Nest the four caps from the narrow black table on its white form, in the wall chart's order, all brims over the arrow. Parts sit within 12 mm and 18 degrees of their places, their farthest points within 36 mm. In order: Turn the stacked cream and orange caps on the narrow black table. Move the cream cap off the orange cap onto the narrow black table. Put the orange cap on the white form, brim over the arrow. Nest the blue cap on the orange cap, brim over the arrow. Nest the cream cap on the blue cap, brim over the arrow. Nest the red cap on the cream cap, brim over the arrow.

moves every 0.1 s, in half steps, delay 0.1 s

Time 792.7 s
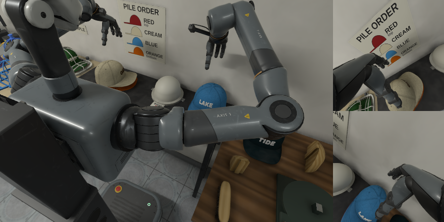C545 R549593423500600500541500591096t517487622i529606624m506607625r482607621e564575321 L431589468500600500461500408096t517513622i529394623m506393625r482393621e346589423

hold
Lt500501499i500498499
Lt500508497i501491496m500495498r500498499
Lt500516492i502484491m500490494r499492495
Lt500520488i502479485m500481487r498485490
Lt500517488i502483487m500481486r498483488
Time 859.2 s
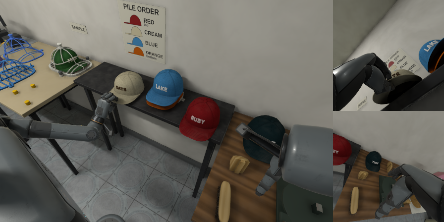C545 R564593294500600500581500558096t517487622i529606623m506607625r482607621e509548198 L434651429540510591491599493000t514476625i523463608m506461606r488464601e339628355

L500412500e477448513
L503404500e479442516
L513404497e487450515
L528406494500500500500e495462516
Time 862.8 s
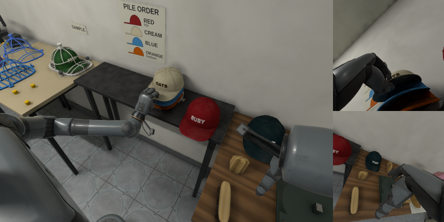C545 R564593294500600500581500558096t517487622i529606623m506607625r482607621e509548198 L489638420547511588492599492000t514475625i523463608m506462605r488464601e375641366

Lt503504500i500497504m500495506r500494506
Lt506514499m500493507r499492507
Lt508514499i500496504m500495506r499492507
Lt504514499i500496504m500498504r500496504
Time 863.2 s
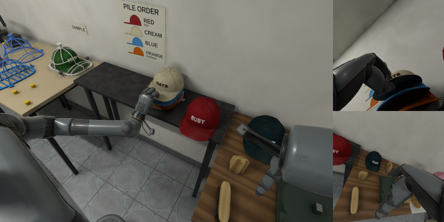C545 R564593294500600500581500558096t517487622i529606623m506607625r482607621e509548198 L489638420547511588492599492003t517479625i523461611m506458610r488459606e375641366

Lt498503499r500500502
Lt495495500m500499503r500501502
Lt496492500i500499502m500498503r500500502
Lt498492500i500499502m500498503r500499503
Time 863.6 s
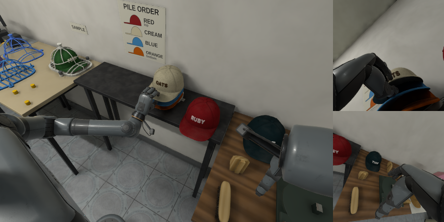C545 R564593294500600500581500558096t517487622i529606623m506607625r482607621e509548198 L489637420547511588492599492016t519488623i523457615m506455614r487456610e375641366

Li500498502r500498503
Lt500497500i500498502
Li500498502
Li500498502
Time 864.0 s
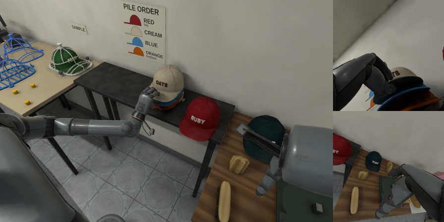C545 R564593294500600500581500558096t517487622i529606623m506607625r482607621e509548198 L489637420547511588492599492010t517481624i523456617m506453617r487454614e375641366

hold
L499500498
L494500489
L486500478
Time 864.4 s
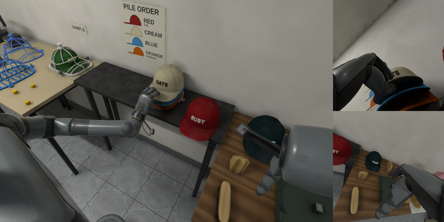C545 R564593294500600500581500558096t517487622i529606623m506607625r482607621e509548198 L489637420547511588492599492010t517480624i524454619m506453617r487454614e375641366

L476500463
L470498448
L462498431e460502480
L456500416e455502477
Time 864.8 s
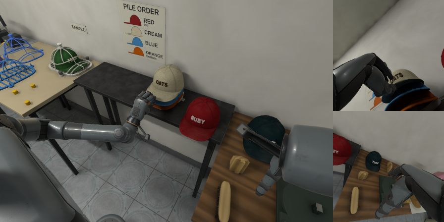C545 R564593294500600500581500558096t517487622i529606623m506607625r482607621e509548198 L483637410547511587492599492010t517480624i524454619m506453617r487454614e370642364

L459502408e463510471
L474506404498500501500e477518467
L511512409497500502500e513530467
L548518418495498504500e551540468
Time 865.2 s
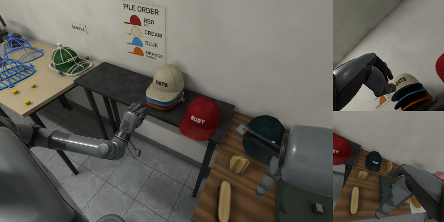C545 R563593294500600500581500558096t517487622i529606623m506607625r482607621e509548198 L477639390547513587491599490010t517480624i524454619m506453617r487454614e361644357

L576522434494498505500e577542472
L589524445494500505500e589538472
L591524451494500505500e591530471
L591524451494500505500e593522467
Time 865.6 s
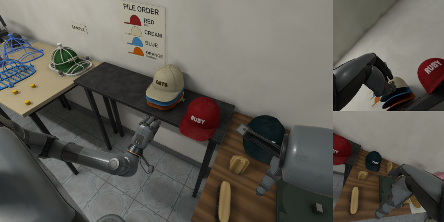C545 R564593294500600500581500558096t517487622i529606623m506607625r482607621e509548198 L494644376545518587488598486010t517480624i524454619m506453617r487454614e377653351

L591522451494500505500e592514465
L591522451492502506500e590508463
L583522454492502506500e583502464
L572520460494500505500e573496467
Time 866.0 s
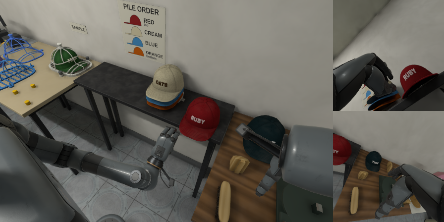C545 R564593294500600500581500558096t517487622i529606623m506607625r482607621e509548198 L514649365544524586484597481010t517480624i524454619m506453617r487454614e398656343

L552514473
L531508484496500501500
L514504492
hold
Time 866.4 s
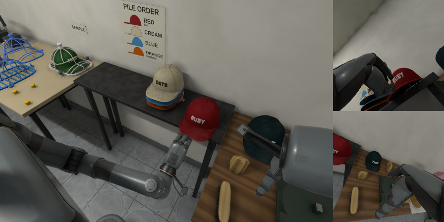C545 R564593294500600500581500558096t517487622i529606623m506607625r482607621e509548198 L524652360543528586483596478010t517480624i524454619m506453617r487454614e410655337

hold
Lt500503500i500504497m500506495r501507495
Lt500507500
Lt500507500i500504497m500505495r500506495
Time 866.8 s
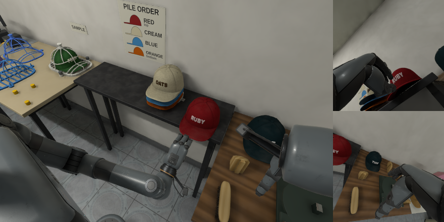C545 R564593294500600500581500558096t517487622i529606623m506607625r482607621e509548198 L524652360543528586483596477009t517481624i523455618m506456615r488457612e411655337

Li500503497m500503496r500503496
Lm500502496r500502497
Li500502497m500502496r500502497
Lt500501500i500502497m500501496r500502497
Lr500501497
Li500502497m500501497r500501497
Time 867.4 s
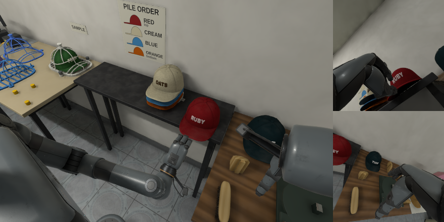C545 R564593294500600500581500558096t517487622i529606623m506607625r482607621e509548198 L524652360543528586483596477010t517487624i523461612m506461607r488463605e411655337

Li500502497m500500499r500501497
Li500502497
Li500502497r500500499
L500500503i500501498
L503506510500502500500
L509512521501504502500
L517514535501504502500
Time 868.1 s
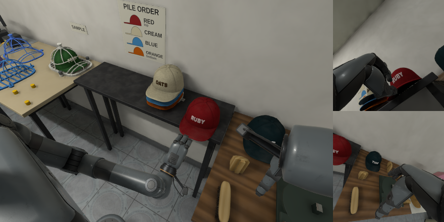C545 R564593294500600500581500558096t517487622i529606623m506607625r482607621e509548198 L525653361544528586483596478009t517488624i523464607m506461605r488464601e411655337

L524512547500504500500
L525508549
L523504543502500499500e521486517
L517498529505500496500e519486515
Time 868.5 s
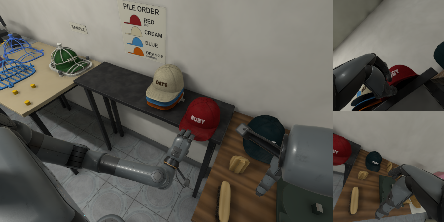C545 R564593294500600500581500558096t517487622i529606623m506607625r482607621e509548198 L529656370546528585482596478009t517488624i523464607m506461605r488464601e413653340

L510498520511500494500
L503498508517502492500
L500498500519502488500
L499500498516502491500
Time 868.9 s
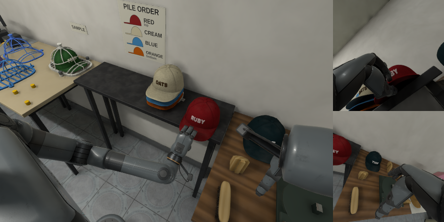C545 R564593294500600500581500558096t517487622i529606623m506607625r482607621e509548198 L532655375547519586486598486009t517488624i523464607m506461605r488464601e417650343

L499500498511500494500
L500500500505500496500
L500498500502500499500
hold
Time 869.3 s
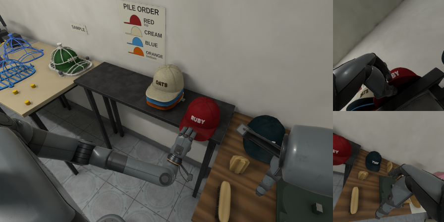C545 R564593294500600500581500558096t517487622i529606623m506607625r482607621e509548198 L532655375548509587491599495009t517488624i523464607m506461605r488464601e419650343

hold
Lt499486501
Lt498484500
Lt499483500
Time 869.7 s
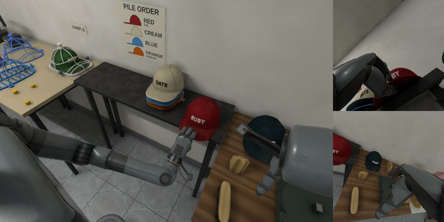C545 R564593294500600500581500558096t517487622i529606623m506607625r482607621e509548198 L532654375548509587491599495003t516482624i523464607m506461605r488464601e419650343

Lt500481497
L500500500t501478496i500502499
Lt500478495i500504498m500501499
Li500506496m500503498
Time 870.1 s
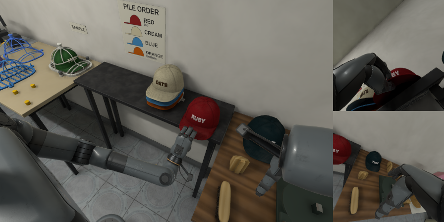C545 R564593294500600500581500558096t517487622i529606623m506607625r482607621e509548198 L532655375548509587491599495000t515475625i523461609m506460606r488463602e419650343

Li499507495m500505497r500502499
Lt500479495i499507494m500506497
Li499508493m500506496r500503499
hold
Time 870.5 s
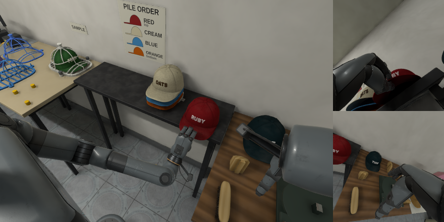C545 R564593294500600500581500558096t517487622i529606623m506607625r482607621e509548198 L532655375548509587491599495000t514476625i523462608m506461606r488463602e419650343

hold
L500488500
L500472500
L497448500
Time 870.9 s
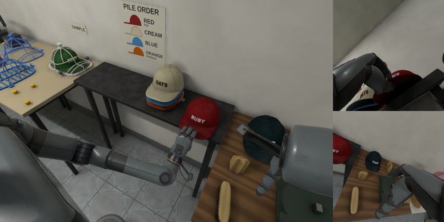C545 R564593294500600500581500558096t517487622i529606623m506607625r482607621e509548198 L532653375548509587491599495000t514476625i523463608m506461606r488464602e419650343

L497428500e489496521
L500410500e491492524
L498402501e495492519
L495398504500500500500e495494519
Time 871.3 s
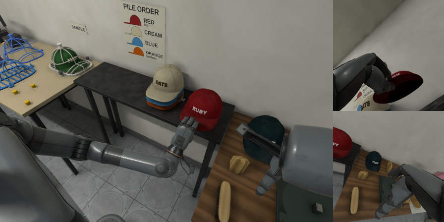C545 R564593294500600500581500558096t517487622i529606623m506607625r482607621e509548198 L532636375548509587491599495000t514476625i523463608m506462606r488464602e416649347

L489398511e493492520
L478406524499498498500e485494524
L465414537e478486540
L451430551e462486546
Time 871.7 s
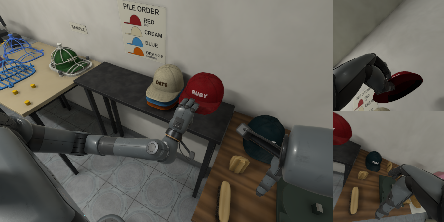C545 R564593294500600500581500558096t517487622i529606623m506607625r482607621e509548198 L528615379547511587491599493000t514476625i523463608m506462606r488464602e414648351

L441446561500498500500e449490542
L435462567
L434470571
L432478572500498500500
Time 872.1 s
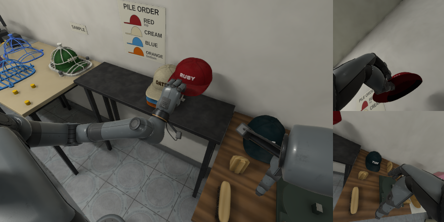C545 R564593294500600500581500558096t517487622i529606623m506607625r482607621e509548198 L515603392547511588490599493000t514476625i523463608m506462606r488464602e404645360

L432482572
L430494574
L429506572500498500500e426484519
L436516564
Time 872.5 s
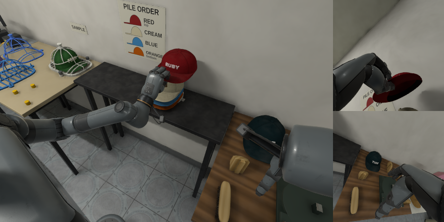C545 R564593294500600500581500558096t517487622i529606623m506607625r482607621e509548198 L499601408546512588490599492000t514476625i523463608m506462606r488464602e388643365

L445520557
L463516541
L478510524
hold
